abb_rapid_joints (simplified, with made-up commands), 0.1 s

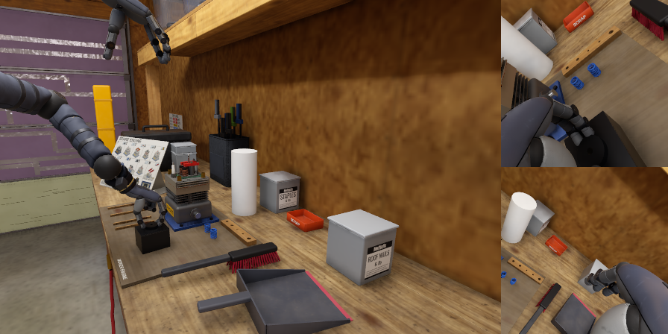R joints 126 8 -83 97 -90 97 -90, 436 73 573, 0 0 -100, 100 0 0, 96, tips 15 -12 123, 21 106 124, 4 106 125, -13 107 122, -28 104 102. L joints 71 58 -115 112 15 -51 93, 477 256 91, 1 0 -100, -100 -1 -1, 31, tips 16 -23 124, 24 -70 125, 6 -69 125, -10 -43 56, -22 -41 51. Torso joints 889. Base. Camera 290 -642 482, 52 82 -23, 85 -53 1
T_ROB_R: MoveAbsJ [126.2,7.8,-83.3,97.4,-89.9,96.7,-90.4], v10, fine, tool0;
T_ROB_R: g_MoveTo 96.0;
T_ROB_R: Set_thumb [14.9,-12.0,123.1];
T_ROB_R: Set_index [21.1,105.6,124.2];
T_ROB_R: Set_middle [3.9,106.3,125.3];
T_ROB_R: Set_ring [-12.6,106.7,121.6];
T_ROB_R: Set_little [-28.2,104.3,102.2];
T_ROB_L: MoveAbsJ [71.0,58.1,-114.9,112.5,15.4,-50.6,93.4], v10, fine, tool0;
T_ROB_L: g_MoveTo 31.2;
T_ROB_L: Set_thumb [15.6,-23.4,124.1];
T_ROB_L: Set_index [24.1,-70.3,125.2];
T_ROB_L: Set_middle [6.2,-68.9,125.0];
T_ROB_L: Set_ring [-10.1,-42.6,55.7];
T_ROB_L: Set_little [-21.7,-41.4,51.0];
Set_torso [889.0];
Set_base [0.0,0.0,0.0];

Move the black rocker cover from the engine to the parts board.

T_ROB_R: MoveAbsJ [126.3,7.9,-83.2,97.5,-89.9,96.7,-90.4], v10, fine, tool0;
T_ROB_L: MoveAbsJ [71.2,58.2,-114.8,112.7,15.8,-50.7,93.1], v20, fine, tool0;
T_ROB_L: g_MoveTo 32.7;
T_ROB_L: Set_thumb [15.6,-21.8,124.1];
T_ROB_L: Set_index [24.1,-71.8,125.2];
T_ROB_L: Set_middle [6.8,-70.4,124.9];
T_ROB_L: Set_ring [-10.5,-42.1,56.2];
T_ROB_L: Set_little [-21.2,-41.0,51.4];
